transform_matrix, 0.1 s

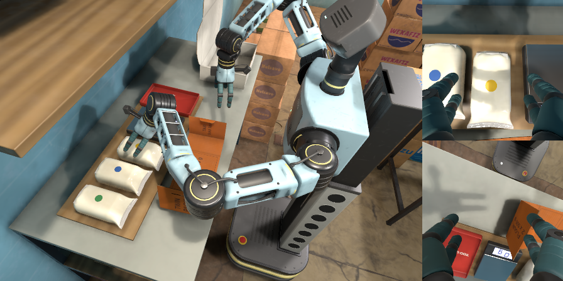R 382 -118 997, 0 0 -100, -36 93 0, 99, tips 19 -58 131, 19 58 131, -19 58 131, -19 -58 131. L 612 151 939, 47 -1 -88, -1 -100 0, 100, tips 19 58 131, 19 -58 131, -19 -58 131, -19 58 131. Base. Camera 242 656 1636, 14 -63 -76, -96 -28 6
right matrix: -0.934 -0.357 0.003 0.382 -0.357 0.934 -0.001 -0.118 -0.002 -0.002 -1.000 0.997; gripper: 0.099; thumb: 0.019 -0.058 0.131; index: 0.019 0.058 0.131; middle: -0.019 0.058 0.131; ring: -0.019 -0.058 0.131
left matrix: 0.881 -0.006 0.474 0.612 -0.004 -1.000 -0.005 0.151 0.474 0.003 -0.881 0.939; gripper: 0.100; thumb: 0.019 0.058 0.131; index: 0.019 -0.058 0.131; middle: -0.019 -0.058 0.131; ring: -0.019 0.058 0.131
base: 0.000 0.000 0.000

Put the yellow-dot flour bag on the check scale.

right thumb: 0.019 -0.057 0.131; index: 0.019 0.057 0.132; middle: -0.019 0.058 0.132
left matrix: 0.881 -0.006 0.473 0.612 -0.004 -1.000 -0.005 0.151 0.474 0.002 -0.881 0.923; gripper: 0.087; thumb: 0.019 0.052 0.132; index: 0.019 -0.048 0.133; middle: -0.019 -0.048 0.133; ring: -0.019 0.047 0.133
